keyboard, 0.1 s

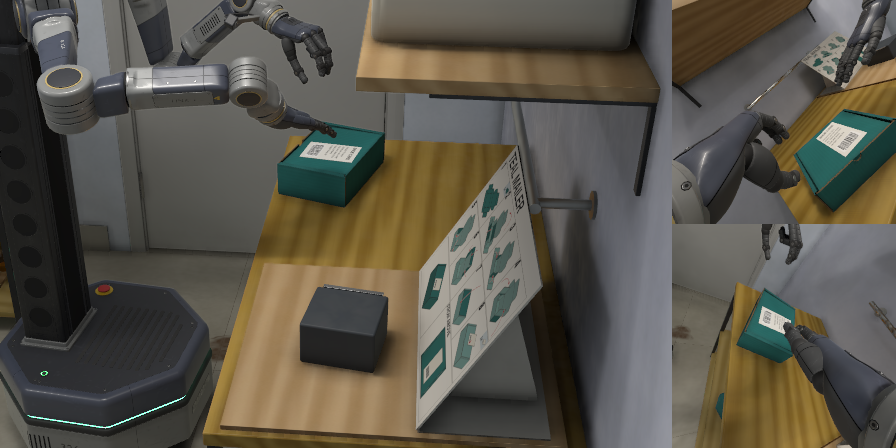R -87 840 1682, 3 100 4, 57 -5 82, 30, tips 55 103 75, 27 143 97, 4 153 102, -17 145 97, -40 123 85. L -44 795 2006, 39 87 -32, -67 50 55, 51, tips 15 -14 125, 24 -79 125, 7 -79 126, -10 -40 66, -21 -40 59. Base. Camera 985, 0 50 86, 100 -1 0

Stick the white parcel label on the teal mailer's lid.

esc
